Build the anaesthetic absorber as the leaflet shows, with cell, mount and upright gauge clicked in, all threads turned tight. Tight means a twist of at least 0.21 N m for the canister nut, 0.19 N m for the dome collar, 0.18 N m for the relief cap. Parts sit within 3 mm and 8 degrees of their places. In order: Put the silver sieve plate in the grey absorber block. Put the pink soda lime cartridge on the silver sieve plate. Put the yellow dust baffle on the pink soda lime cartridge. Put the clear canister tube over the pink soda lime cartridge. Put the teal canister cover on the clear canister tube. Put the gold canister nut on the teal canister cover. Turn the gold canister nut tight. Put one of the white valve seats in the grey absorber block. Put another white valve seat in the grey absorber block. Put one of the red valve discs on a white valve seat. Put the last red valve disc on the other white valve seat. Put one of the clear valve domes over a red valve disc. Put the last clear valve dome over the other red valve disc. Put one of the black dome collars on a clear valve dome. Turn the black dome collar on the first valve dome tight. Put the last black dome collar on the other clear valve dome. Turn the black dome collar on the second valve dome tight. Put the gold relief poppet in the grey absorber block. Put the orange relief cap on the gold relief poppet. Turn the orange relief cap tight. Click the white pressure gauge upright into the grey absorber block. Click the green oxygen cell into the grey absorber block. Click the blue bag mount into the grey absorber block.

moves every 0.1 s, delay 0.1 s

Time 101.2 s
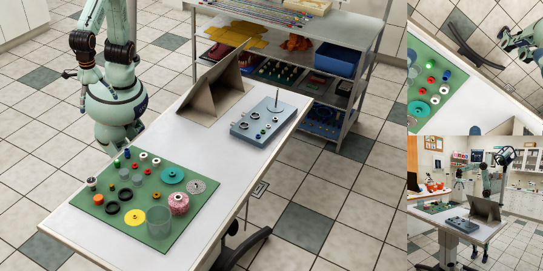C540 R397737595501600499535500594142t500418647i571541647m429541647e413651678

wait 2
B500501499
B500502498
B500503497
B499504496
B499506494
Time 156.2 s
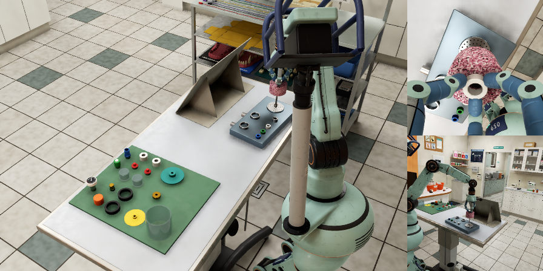C540 R587754654501600500578499437024t500480646i518510646m483510646e598662572

R500530499
R500526499
R500521500
R500512500
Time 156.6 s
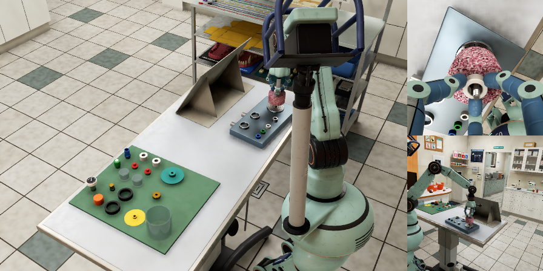C540 R587767654501600499578499437024t500480646i518510646m483510646e597665577

hold
hold
hold
R500500500
R500502500
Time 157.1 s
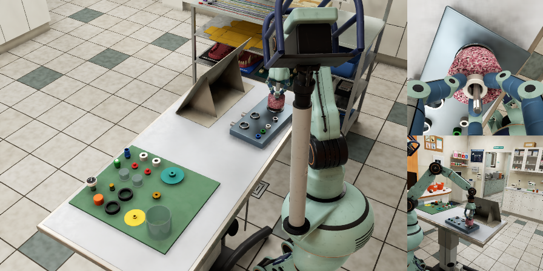C540 R587770654501600500578499437024t500480646i518510646m483510646e597666578

R500504500
R500505500
R500504500
R500504500i481490489m515488492
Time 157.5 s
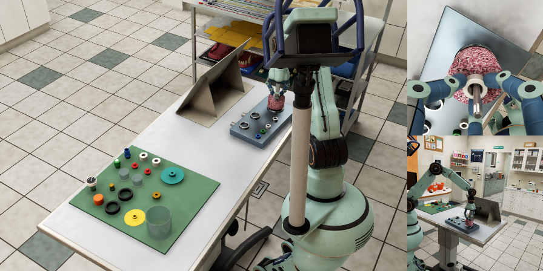C540 R587772654501600500578499437024t500480646i518510646m483510646e596667578

R500505500
R500505499
R500503499
R500499500
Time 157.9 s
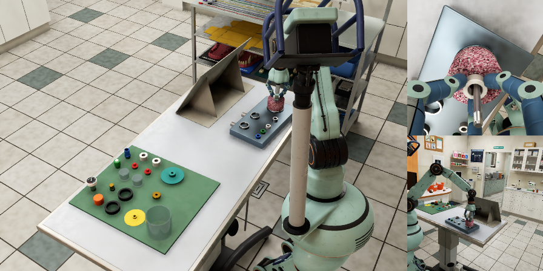C540 R587774654501600500578499437024t500480646i517510646m482510646e596667579

hold
Rm517489491
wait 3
R500500500i483489490
Rt500509497i487492494m512492495
Rt500490504i506503503m494503503
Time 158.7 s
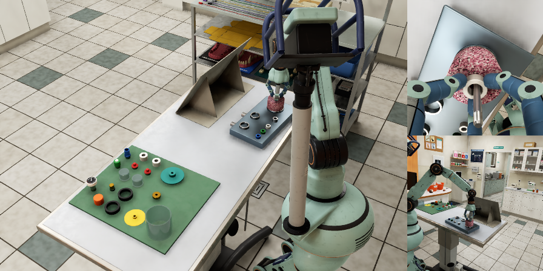C540 R587774654501600500578499437024t500480646i517510646m482510646e596667579

Rt500463506i526515506m474515506
R500501500t500448503i542525503m458525503
Rt500451499i539523500m462523500
Rt500471495i529517495m471518495
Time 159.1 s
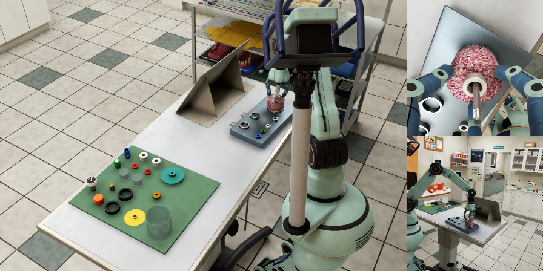C540 R587774653501600500578499437079t500449653i540522652m460522652e596667579

Rt500486495i517510495m482510495
Rt500492497
Rt500499498i502501498m498501498
R500491500t500513499i491495499m509495499
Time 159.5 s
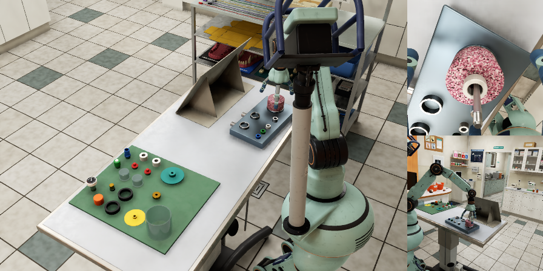C540 R587774654501600500578499437142t500418647i569540647m430540647e596667579

R500480500
R500468500t500512499i491495499m509495499
R500459500t500507500i490495500m509495500
R497462497t500505500i490494500m510494500
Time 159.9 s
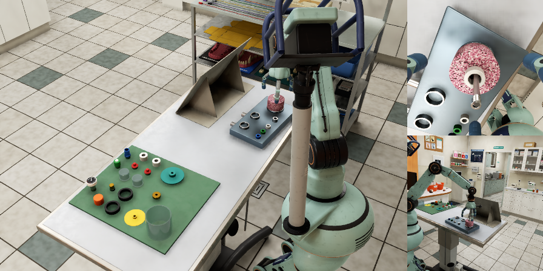C540 R587766654501600500578499437122t500432646i560534647m440535647e597665576

R494471493t500504500i489494500m510494500
R485482483t500505500i490494500m510494500
R474491472500498500500t500507500i490494500m510494500
R465498463500490500500t500508500i490494498m510494499
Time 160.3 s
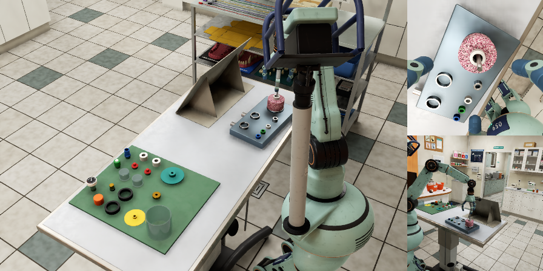C540 R584753650501600500578499437099t500438646i547527647m452528647e597661569

R461504458499480501500t500509500i490494494m510494495
R460509455499478501500t500509500i490494490m511494491
R460510455499482500500t500509500i489493488m512493487
R459510455499484500500t500512495i490494492m511494491
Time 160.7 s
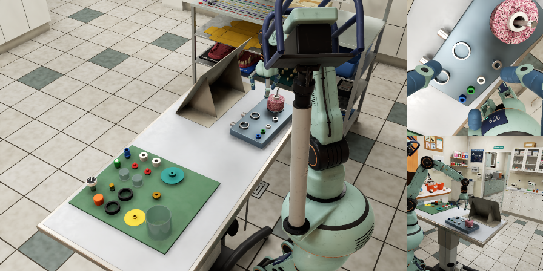C540 R568754632501600500590500457071t500449647i534520641m465520642e594656557

R459510456500485501500t500512491i490494496m510495495
R459511455499486501500t500512489i492496499m508495499
R459511455499486501500t500512490m505497499
R459511456499485501500t500509495m503498500
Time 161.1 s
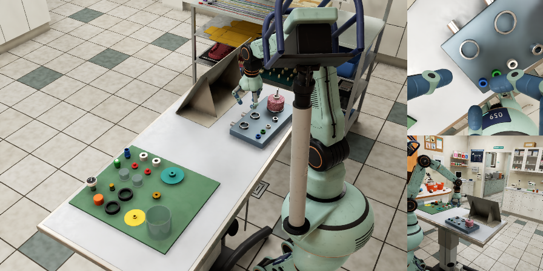C540 R550759613501600500598499478042t500464638i522512633m478513633e592653549

R459510455499485501500t500507498
R459510455499485501500t500505500
R459511456499486501500t500505500
R458511455499485501500t500498500
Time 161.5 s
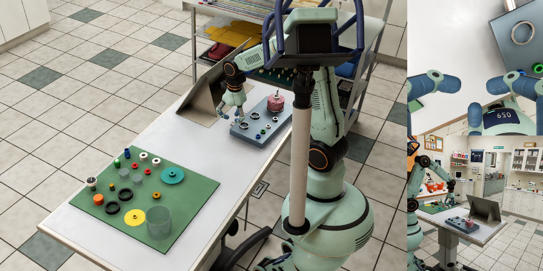C540 R532763593501600500600499501031t500475633i519511633m481511633e588653546

R458511455499485501500t500502500
R458511455499485501500
R459511456499486501500
R458511456499486501500
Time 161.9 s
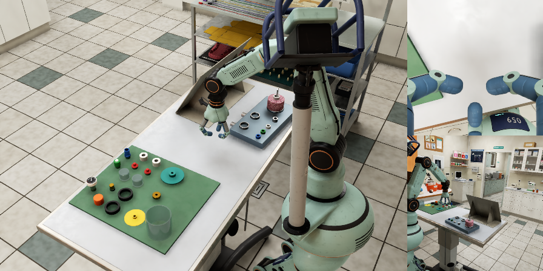C540 R515768574501600500597499523029t500477633i519511633m481511633e580656544

R458511456499486501500
R458511455499485500500
R458511455499485500500
R458511455499485501500
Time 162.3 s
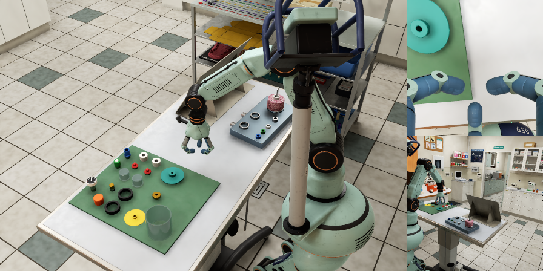C540 R497772554501600500590499543028t500478633i519511633m481511633e567661541

R458511456499486501500
R458511456499486501500
R458511456500485501500
R457511454500485501500
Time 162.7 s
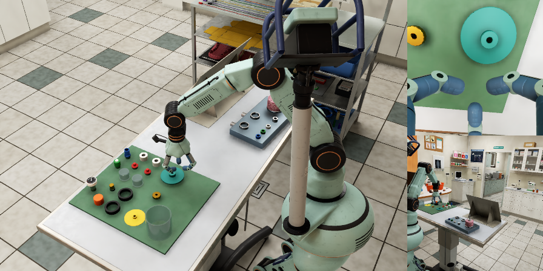C540 R479777535501600500579499562028t500478633i519511633m481511633e553669535

R458511455499486501500
R458511456499485501500
R458511456499485501500
R460511458499486501500
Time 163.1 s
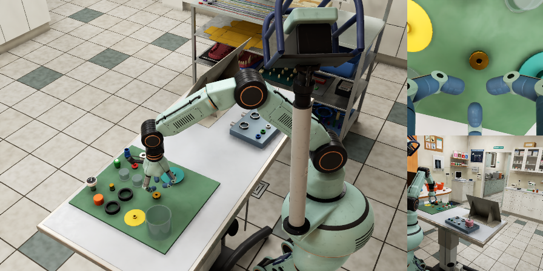C540 R461781515501600500563499578028t500478633i519511633m481511633e539682525

R463511460499487501500
R470509468500490501500
R479506477500493501500
R488503487500496501500
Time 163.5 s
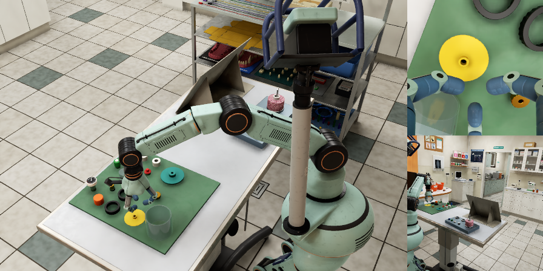C540 R446785498501600500547499588028t500478633i519511633m481511633e528699515

R495501495
hold
R500500501499500500500
hold
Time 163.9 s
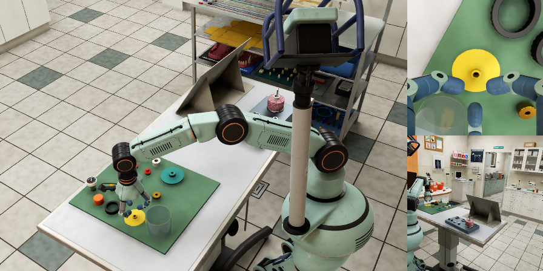C540 R443786495500600500544500590028t500478633i519511633m481511633e526704513

R500501500
R500506500
R500513501
R500518501
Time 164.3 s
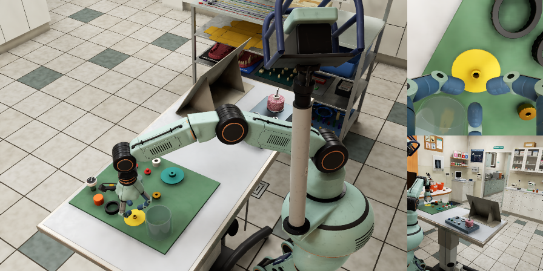C540 R443787495500600499544500590028t500478633i519511633m481511633e525704513

R501520501
R500516500
R500512500
R500507500
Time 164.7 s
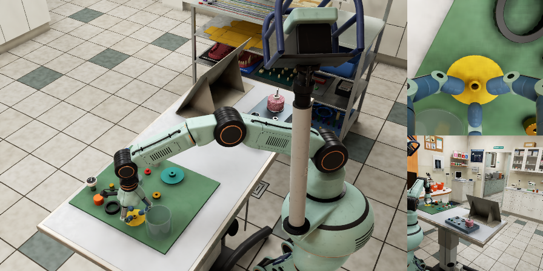C540 R443795495500600500544500590028t500478633i519511633m481511633e524707513

hold
R500501500
hold
hold
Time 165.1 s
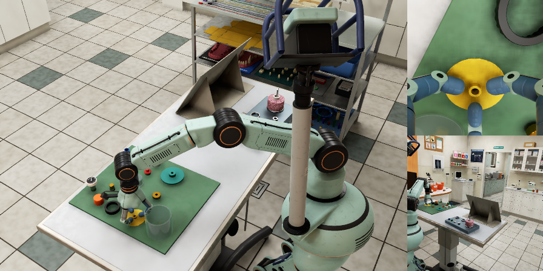C540 R443796495500600500544500590028t500478633i519511633m481511633e524708513

R500501500
R500502500
R500504500
R500504500
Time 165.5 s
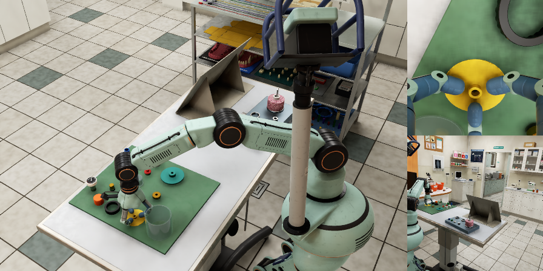C540 R443797495500600499544500590028t500478633i519511633m481511633e524708513

R500504500
R500504500
R500500500
Ri500499500
hold
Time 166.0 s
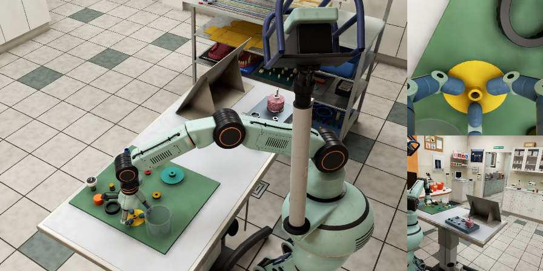C540 R443798495500600499544500590028t500478633i519511633m481511633e524708513

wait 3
Rt500505500i496498500m505498500
Ri495498500m505497500
R500501500t500505500m505497500
Rt500504500i495498500m505497500
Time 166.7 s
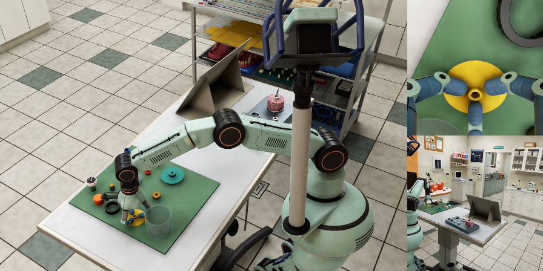C540 R443798495500600499544500590021t500482633i517509633m484509633e524708513

R500502500t500504500i496497500m505497500
Rt500504500i496497500m505497500
Rt500499500i498499500m500500499
R500501500t500501498i497499497m503498497
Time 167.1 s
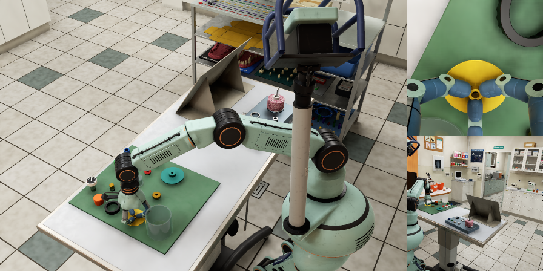C540 R443798495500600499544500590012t500486633i513507633m488507633e524708513

Rt500504496i494497495m506497495
R500501500t500506496i492496494m509495494
Rt500504498i494497496m507496496
R500501500
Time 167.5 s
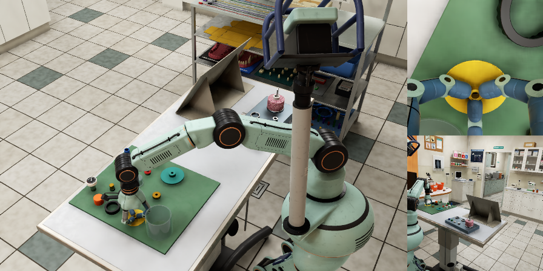C540 R443798495500600500544500590011t500486631i512507632m489506632e524708513

hold
R500502500t500504498
Ri493496496m507496496
hold
R500501500
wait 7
R500497500
R500492500
R500486501
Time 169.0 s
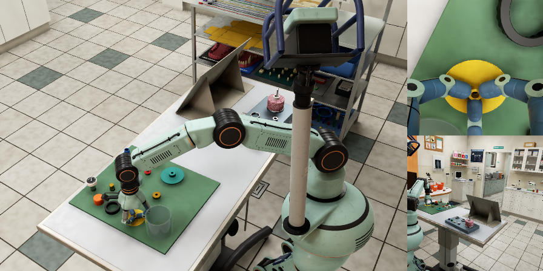C540 R443798495500600500544500590010t500486632i512506632m489506632e524708513

R503481503
R511478512
R520477522500501500500
R528480531500506500500
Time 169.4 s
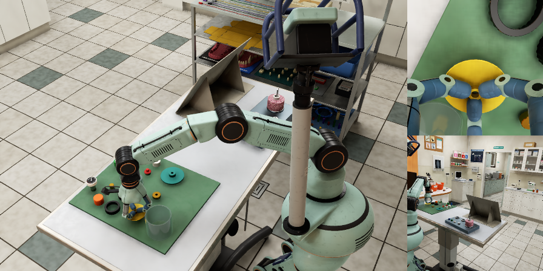C540 R445791497500600500544500590010t500486632i512506632m489505632e526701515

R534484537500512499500
R537488540500517499500
R537491541501519499500t500505497i493496495m508498495
R539491543501518499500
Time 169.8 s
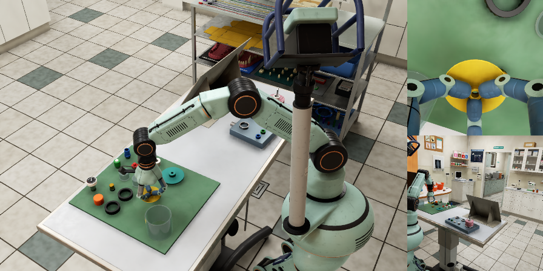C540 R459783513500600499557501582010t500486632i512506632m489505632e537684524

R541491545500516499500
R542490546500515499500
R542491545500515499500
R541491545501515499500
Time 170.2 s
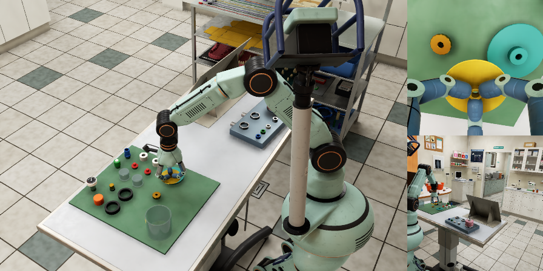C540 R476779532500600499576501565010t500486632i512506632m489506632e550671534

R541491545501515499500
R541491546501515499500
R541491545500514499500
R541491545500514499500
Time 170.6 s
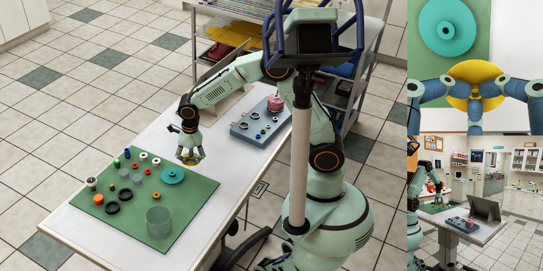C540 R494776551500600500589500546010t500486632i512506632m489506632e564662541

R540491545501515499500
R540491546501515499500
R541490546501515499500
R540490545501514499500
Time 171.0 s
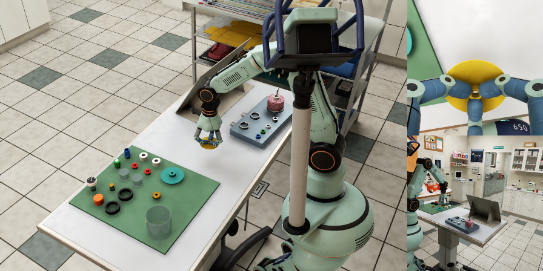C540 R512772571500600499597500525010t500486632i512506632m489506632e577657545

R540491546501514499500
R540491546501515499500
R540491546500515499500
R541491545500514499500
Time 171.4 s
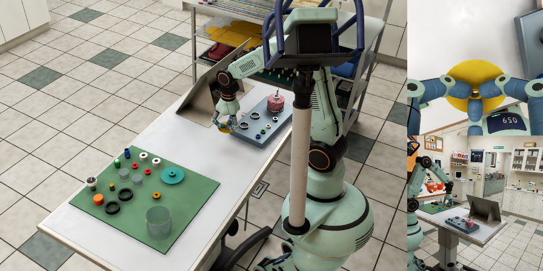C540 R530768591500600500600500503010t500486632i512506632m489506632e586654547

R540491546501514499500
R541490547501515499500
R540491546501515499500
R540491547501515499500
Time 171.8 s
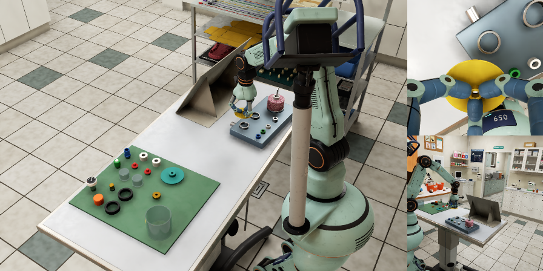C540 R548764610500600499598500481010t500486632i512506632m489506632e591654551

R541491547501515499500
R541491546501514499500
R540491546501515499500
R536492542500519499500
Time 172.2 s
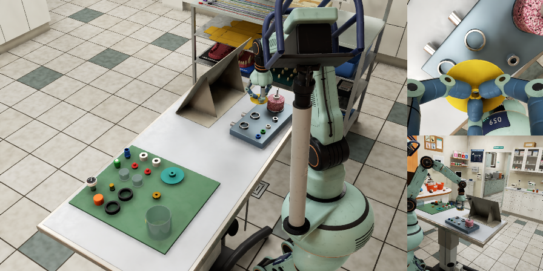C540 R566760630499600500592500460010t500486632i512506632m489506632e593656558

R532494537500521499500
R531496535501514499500
R529500533501505499500
R521506524
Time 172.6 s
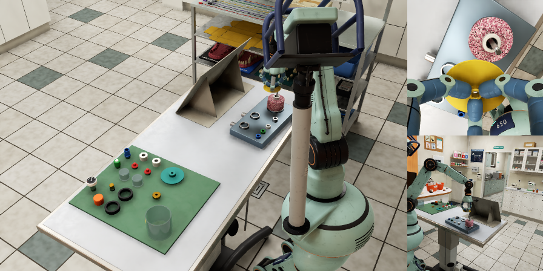C540 R581757646500600499578500438010t500486632i512506632m489506632e596660568

R513510515
R505508506
hold
hold
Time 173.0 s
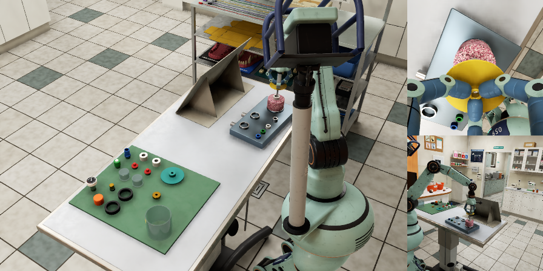C540 R587760654500600500578500437010t500486632i512506632m489506632e597663574

R500500500
hold
R500502500
R501504499
R501504499
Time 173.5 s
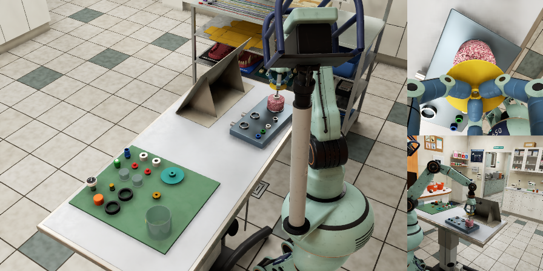C540 R587761654501600500578500437010t500486632i512506632m489506632e597663574

R500503500t500504498i492496494m507496495
R500503500
R500503500
R500503500
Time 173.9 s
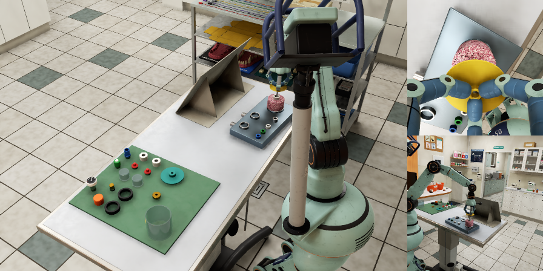C540 R587762653501600500578499437010t500486632i512506632m489506632e597664574

R500503500
R500504500
R500504500
R500503500
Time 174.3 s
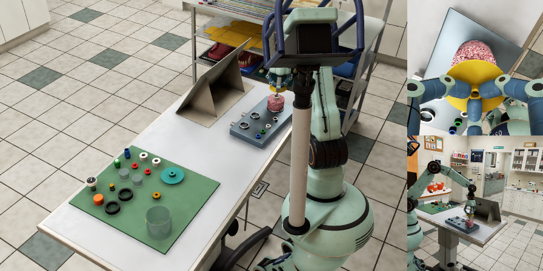C540 R588764653501600500578500437010t500486632i512506632m489506632e597664575

hold
hold
hold
R500511500
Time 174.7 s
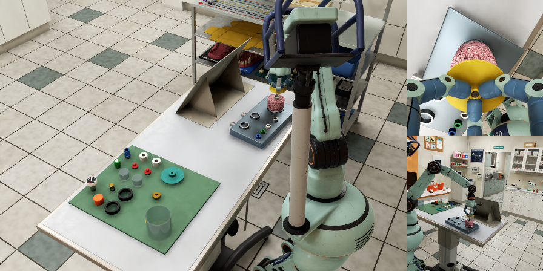C540 R588764653501600500578500437010t500486632i512506632m489506632e597664575

R500522500
R500523500
R500517500
R500508500
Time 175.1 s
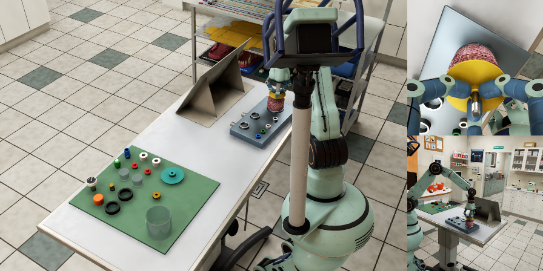C540 R588772653501600500578499437010t500486632i512507632m489506632e597666578

hold
R500500500
hold
Rt500503498i494497496m506498496
Rt500501499i498499499m502499499
Rt500499500i501501500m499500500
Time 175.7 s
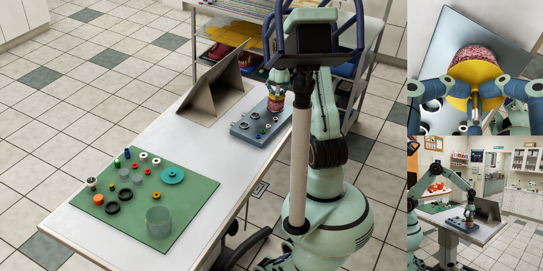C540 R587774653501600500578500437010t500486632i512507632m489506632e597667579

Rt500497500i503502500m497502500
R500498500t500495500i504502500m496503500
R500488500t500483500i515508500m484510500
R500476500t500482506i523513514m476514513
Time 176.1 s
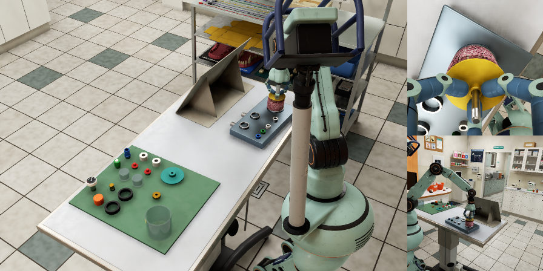C540 R587773653501600500578499437019t500482632i515509632m485508632e597667579

R500464500t500472513i529517514m471517514
R499459499t500471513i523514510m477513510
R496464494t500478507i516510503m484510503
R491474487
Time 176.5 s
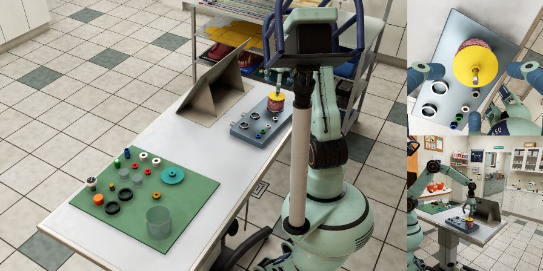C540 R587757653500600500578500437088t500448646i545526646m455526646e597663573

R481483474500498500500
R473491462500494500500t500498500
R467498453499489500500
R464502449499485500500
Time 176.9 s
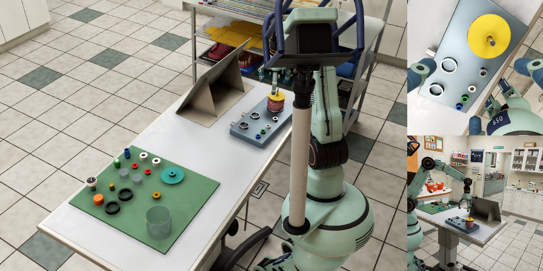C540 R578751640501600501582500442102t500441647i551530647m449530646e596657562

R464504448499485500500
R464505448499487501500
R464506448499488501500
R464506449499488501500
